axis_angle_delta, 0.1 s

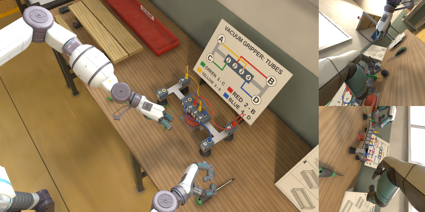R 705 -449 194, 77 -50 -40, 57 81 9, 9, tips 24 37 133, 26 80 136, 9 54 92. L 729 -124 128, 48 -37 -80, -29 79 -54, 0, tips 23 -43 134, 36 -69 135, 9 -56 78. Camera 321 -635 1229, 32 46 -83, 82 -57 0

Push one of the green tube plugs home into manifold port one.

right position: 0.0 0.0 0.0; gripper: 0.9; thumb: 0.0 0.0 0.0; index: -0.1 0.1 0.0; middle: 0.0 0.0 0.0
left position: 2.9 1.0 1.0; rotation: 0.40 -0.68 -0.61 13.6; thumb: 0.5 -1.7 -0.9; index: -0.5 1.3 -0.8; middle: 0.0 0.0 0.0
